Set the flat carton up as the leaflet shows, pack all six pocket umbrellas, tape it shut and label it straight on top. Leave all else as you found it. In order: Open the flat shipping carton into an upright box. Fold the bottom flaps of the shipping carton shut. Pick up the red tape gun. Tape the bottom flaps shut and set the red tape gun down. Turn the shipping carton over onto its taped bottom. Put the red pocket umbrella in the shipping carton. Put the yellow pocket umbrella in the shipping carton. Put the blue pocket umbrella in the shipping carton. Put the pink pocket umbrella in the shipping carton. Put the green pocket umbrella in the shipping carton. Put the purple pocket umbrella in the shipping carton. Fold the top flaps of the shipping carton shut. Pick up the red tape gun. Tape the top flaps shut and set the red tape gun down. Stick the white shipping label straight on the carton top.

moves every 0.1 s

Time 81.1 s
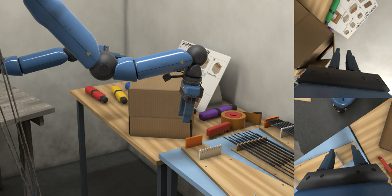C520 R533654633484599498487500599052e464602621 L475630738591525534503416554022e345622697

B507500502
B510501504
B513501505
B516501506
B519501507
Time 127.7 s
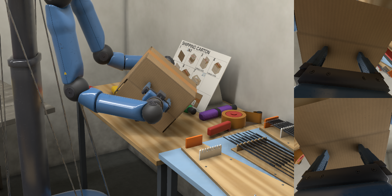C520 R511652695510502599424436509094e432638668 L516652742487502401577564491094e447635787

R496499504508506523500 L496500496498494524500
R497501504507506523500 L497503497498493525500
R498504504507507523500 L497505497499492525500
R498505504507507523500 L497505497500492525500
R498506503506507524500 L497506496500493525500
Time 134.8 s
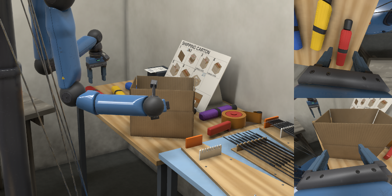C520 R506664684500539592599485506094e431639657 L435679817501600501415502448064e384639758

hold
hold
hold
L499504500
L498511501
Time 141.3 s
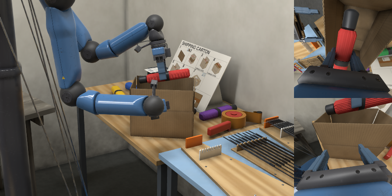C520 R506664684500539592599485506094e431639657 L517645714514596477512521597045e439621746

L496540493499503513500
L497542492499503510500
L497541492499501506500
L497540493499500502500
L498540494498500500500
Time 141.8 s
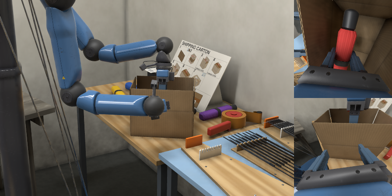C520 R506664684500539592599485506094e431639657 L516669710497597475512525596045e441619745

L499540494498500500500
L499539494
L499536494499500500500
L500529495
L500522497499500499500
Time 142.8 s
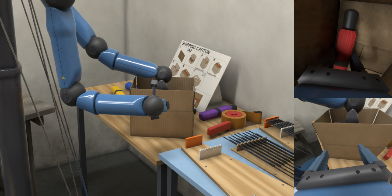C520 R506664684500539592599485506094e431639657 L515697705497596472512528595045e444616743

hold
hold
hold
hold
hold
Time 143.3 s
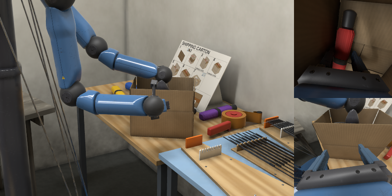C520 R506664684500539592599485506094e431639657 L515697705497596472512528595055e444616743

hold
L500495502
L500489504
L501479506
L501471508
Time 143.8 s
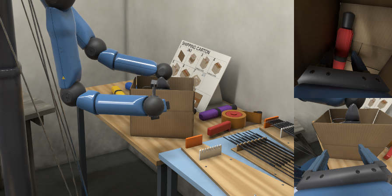C520 R506664684500539592599485506094e431639657 L515694706497596472512528595054e442618745

L501463508501500500500
L501456508502500500500
L500451508502500500500
L501449508502500500500
L502448508502499497500
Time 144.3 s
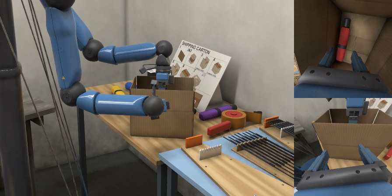C520 R506664684500539592599485506094e431639657 L516667711498597475512525596054e441620746

L503448509502498494510
L503452513502496492500
L505456518501493490500
L505467528500486490500
L503479538498480492500
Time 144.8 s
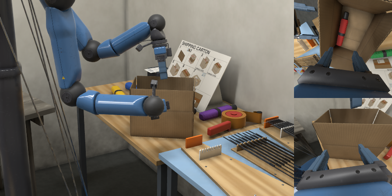C520 R506664684500539592599485506094e431639657 L518642721517596479502521598065e438622749

L496491547498476495500
L490500553498472498500
L483507555497471499500
L477512555498471500500
L473517554498471502500
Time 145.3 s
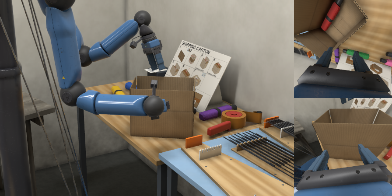C520 R506664684500539592599485506094e431639657 L511643750531594487454527585064e425630760

L471520552498472504500
L470521551498473505500
L469522550498473505500
L468523549498473506500
L467523549498473507500
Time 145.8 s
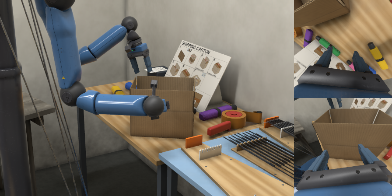C520 R506664684500539592599485506094e431639657 L494655778526596498415524547064e409636765

L466523548498473507500
L466523547498473507500
L465524547498473508500
L465525546497473508500
L467527541497475509500
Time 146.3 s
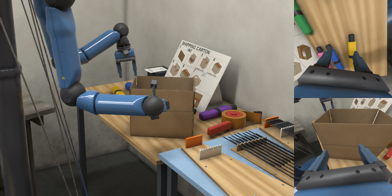C520 R506664684500539592599485506094e431639657 L476667802513599503401513502064e400638768

L470527536497478510500
L478521527498483507500
L487514516499490504500
L494507507500496502500
L498502502500499501500
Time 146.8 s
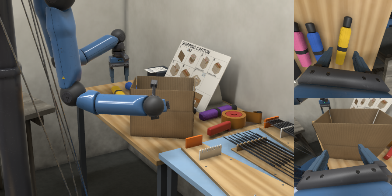C520 R506664684500539592599485506094e431639657 L463679817500600500405500469064e400638771

hold
hold
L500505500
L500511500
L499519500500499500500
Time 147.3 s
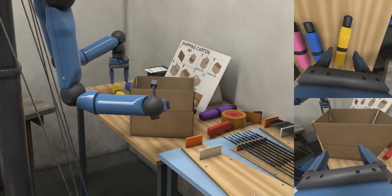C520 R506664684500539592599485506094e431639657 L463680817500600500405500469064e400638771

L499525500
L499528500
L499528500
L499524499
L500519499500500500460
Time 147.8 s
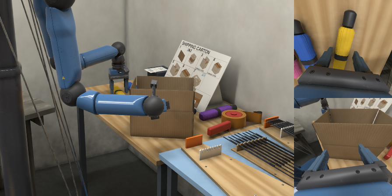C520 R506664684500539592599485506094e431639657 L463696817500600500405500469064e398638770

L500512500500500500460
L500507500500500499460
L500503500500500499460
L499502499500500500460
L499502499500500501490
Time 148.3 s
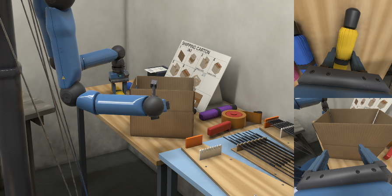C520 R506664684500539592599485506094e431639657 L463699817501600500405501469046e398638770

L499502499500500501490
L499502500500500500490
hold
hold
hold
hold
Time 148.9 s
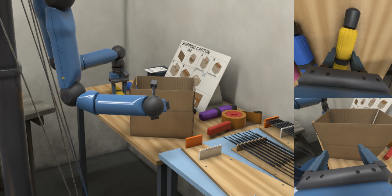C520 R506664684500539592599485506094e431639657 L463699817501600501405501469046e398638770

L499495499
L499487499
L503474497500502500500
L507464493501506499500
L515459485503512496500
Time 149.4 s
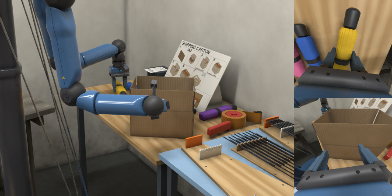C520 R506664684500539592599485506094e431639657 L464689816501600501404502473046e398638769

L523460477504517495500
L529461472505520494500
L532461469505523493500
L533462467505524493500
L533462467505524492500
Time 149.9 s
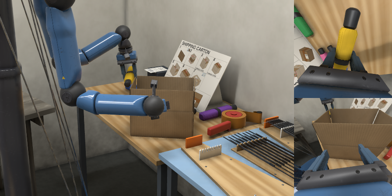C520 R506664684500539592599485506094e431639657 L480667800515599508402514513046e402638767

L532461467505524492500
L532462466506524493500
L532462464506524493500
L531463463505524493500
L530465462506524493500
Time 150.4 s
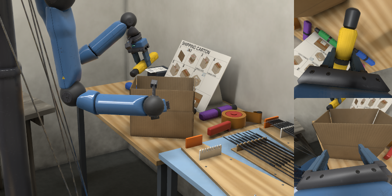C520 R506664684500539592599485506094e431639657 L496648783531595508419522554046e413635765

L529466460506525493500
L527470456506525494500
L525475453507525495500
L522483449508525497500
L518491446509525500500
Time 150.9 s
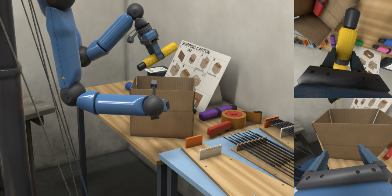C520 R506664684500539592599485506094e431639657 L513632755543590501461518590046e426630758

L513500445510525504500
L510507445511524506500
L507512448511522506500
L504513453510520506500
L502510466507515505500
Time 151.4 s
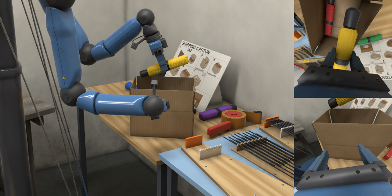C520 R506664684500539592599485506094e431639657 L519636726534594503503496600046e435624745

L501506479505510503500
L501503490502505501500
hold
hold
hold
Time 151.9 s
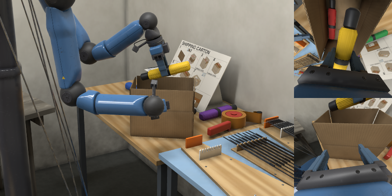C520 R506664684500539592599485506094e431639657 L519638720531595504513492599046e436622742

L499504501501500502500
L498510503503499504500
L498517505506498507500
L498524506507498511500
L498529507508497513500
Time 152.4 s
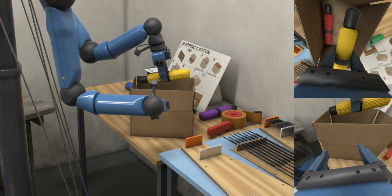C520 R506664684500539592599485506094e431639657 L519645722523597511512486598046e438620741

L498532509508497512500
L497534508507498509500
L498534507506499506500
L499536507504500503500
L500538506502500501500
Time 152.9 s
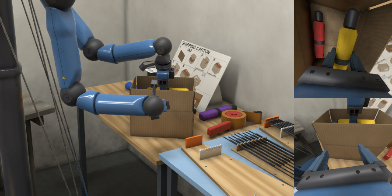C520 R506664684500539592599485506094e431639657 L518666726503597525512475596046e441617740

L500539506
L501538507501500499500
L500536506
L500532505501500500500
L500526504
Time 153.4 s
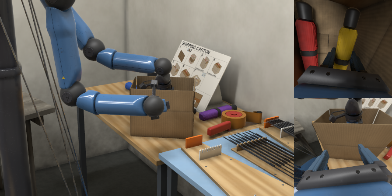C520 R506664684500539592599485506094e431639657 L518687730503596527512473596046e442617741

L501520503
L501515502500500499500
L500512502
L500508501
L500505501500500500510
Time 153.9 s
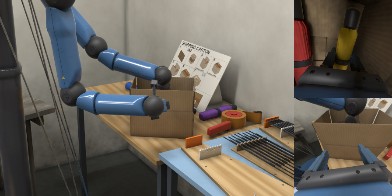C520 R506664684500539592599485506094e431639657 L518696731503596527512473595046e444615740

L500502500500500500509
hold
hold
hold
hold
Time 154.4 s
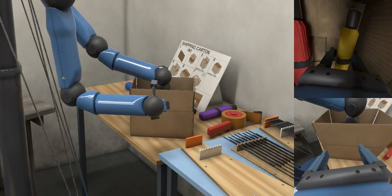C520 R506664684500539592599485506094e431639657 L518697731504596527512473595055e445615740

hold
hold
L499495499
L499490497
L499482495
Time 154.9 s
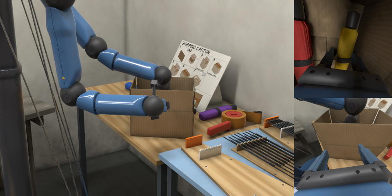C520 R506664684500539592599485506094e431639657 L518695730504596527512473595055e444615740

L499473493
L499465492499500500500
L499459492
L499454492498501498500
L500451492496501496500
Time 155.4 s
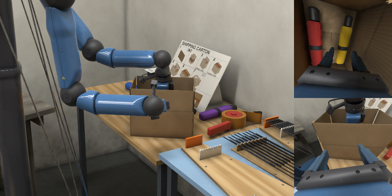C520 R506664684500539592599485506094e431639657 L518674726506597525512475596055e440619740

L501451492495501495500
L501451492495501494508
L502453494494500493500
L503456499493497492500
L506466512492491491500
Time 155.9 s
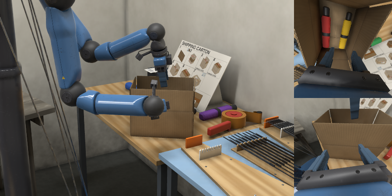C520 R506664684500539592599485506094e431639657 L519650723517597515510483598055e438620741

L508478527492485491500
L507489542493479492500
L505497552493474493500
L500503557494472495500
L495506558494471498500
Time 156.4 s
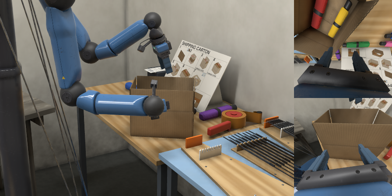C520 R506664684500539592599485506094e431639657 L522642743528596510471498596063e436624752

L490509557494471500500
L486512556495471502500
L483514555495470502500
L481516554495470501500
L479517553495471501500
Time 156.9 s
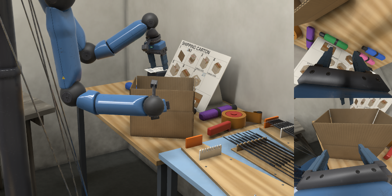C520 R506664684500539592599485506094e431639657 L513649778519597513420508560063e431628764

L478518552495471502500
L477519551495470502500
L477520551494470502500
L477520550494471502500
L476521550495470502500
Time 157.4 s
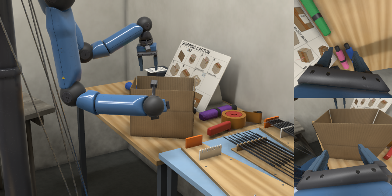C520 R506664684500539592599485506094e431639657 L500660807508599510400508505063e425629775

L476523548495470503500
L477524546495471502500
L479525543495474502500
L481526537496477502500
L486521526497483501500
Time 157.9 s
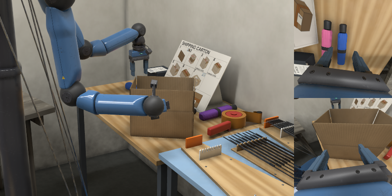C520 R506664684500539592599485506094e431639657 L488675831501600502412501453063e422628785

L491514515498490500500
L496507507500495500500
hold
hold
hold
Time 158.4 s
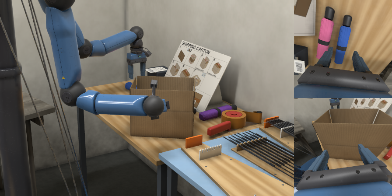C520 R506664684500539592599485506094e431639657 L486678835500600500417500444063e422628787

hold
L500505500500501500500
L501511499
L502519499500502500500
L503526499500503500500
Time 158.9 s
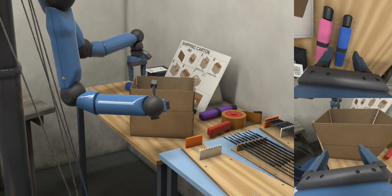C520 R506664684500539592599485506094e431639657 L486684835500600500416500446063e422628787

L503528499
L502527500500501500500
L500524500
L500519500500500500460
L500512500500500499460
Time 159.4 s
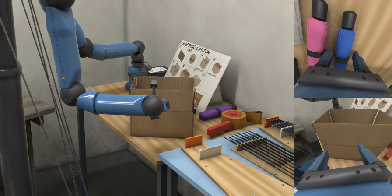C520 R506664684500539592599485506094e431639657 L487698835499600500415499448063e423627788

L500507500500500499460
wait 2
L500499500500500500460
L500499500500500500490
L500499500500500500490
L500499500500500500490
hold
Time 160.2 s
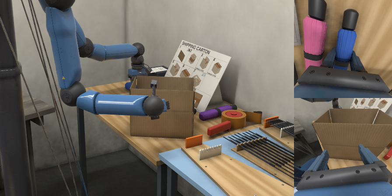C520 R506664684500539592599485506094e431639657 L487700835500600500415500448046e423627788

hold
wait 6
L500491500
L500483499501501500500
L502473495501503499500
L505464489500506498500
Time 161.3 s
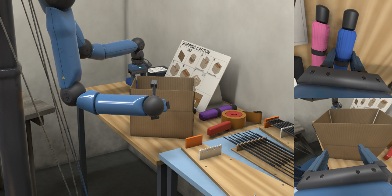C520 R506664684500539592599485506094e431639657 L488691834502600501413502451046e422628787

L510461477501512497500
L516462466502519495500
L519463459502523494500
L521464456502525493500
L521465454502525493500
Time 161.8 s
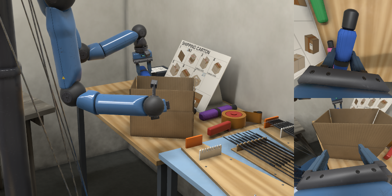C520 R506664684500539592599485506094e431639657 L497670813513599502402513489046e420631778

L521465453502525493500
L520465453502526493500
L520464452502526492500
L520465452502526492500
L519466451502526492500
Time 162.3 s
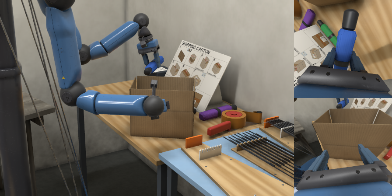C520 R506664684500539592599485506094e431639657 L509651786527596496411527538046e423631771

L518466450502526492500
L517468450503526493500
L516472448504527493500
L514476445505527492500
L510484443507528494500
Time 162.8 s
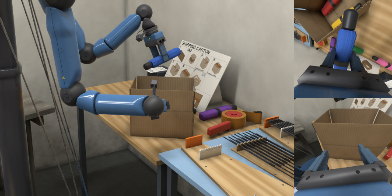C520 R506664684500539592599485506094e431639657 L518635757536592487447532579046e431628763

L507491443509529496500
L504498443510529499500
L501503444511528501500
L499506447512527501500
L498507452511525500500
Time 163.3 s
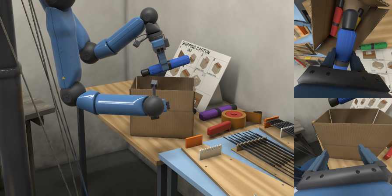C520 R506664684500539592599485506094e431639657 L519637726529595489498512599046e436624750

L499505465508518500500
L499503478505512500500
L499501490
hold
hold
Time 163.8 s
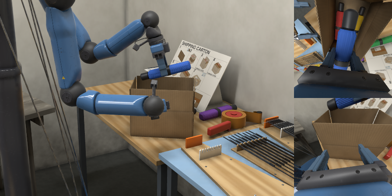C520 R506664684500539592599485506094e431639657 L519638717528596491513506599046e437622744

hold
L499505500501500502500
L498513501502500506500
L498523501503500510500
L497532501504500513500
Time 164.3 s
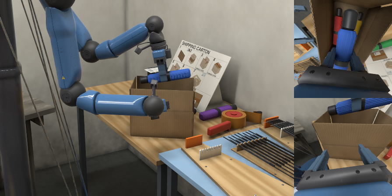C520 R506664684500539592599485506094e431639657 L518646718516599495512503599046e439621744

L496537502504500514500
L497539501504500512500
L498541501503500507500
L498541500501500503500
L498542500500500501500
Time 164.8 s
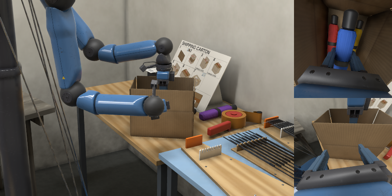C520 R506664684500539592599485506094e431639657 L517670718500600500512500599046e441618743

L499542500
L500541500
L500538500
L500531500
L500525500
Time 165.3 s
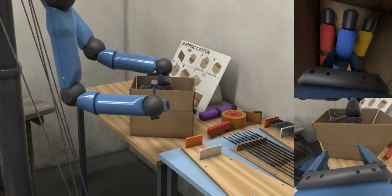C520 R506664684500539592599485506094e431639657 L517691718500600500512500599046e442618743

L500519500
L500514500
L500509500
L500506500500500500510
L500503500500500500506
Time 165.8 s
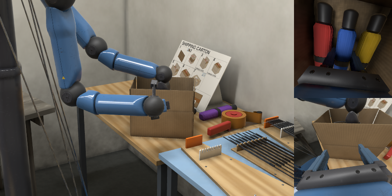C520 R506664684500539592599485506094e431639657 L517698718500600500512500599046e444616742

hold
hold
hold
hold
hold
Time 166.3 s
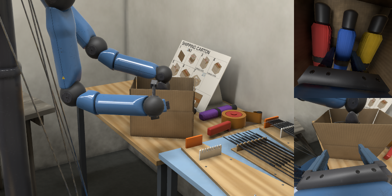C520 R506664684500539592599485506094e431639657 L517698718500600500512500599052e444616742

hold
hold
hold
L500494500
L500488500
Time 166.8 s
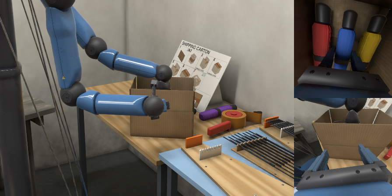C520 R506664684500539592599485506094e431639657 L517696718500600500512500599052e444616742

L500479500
L500469500
L500460500
L499454500
L500449500500500498500
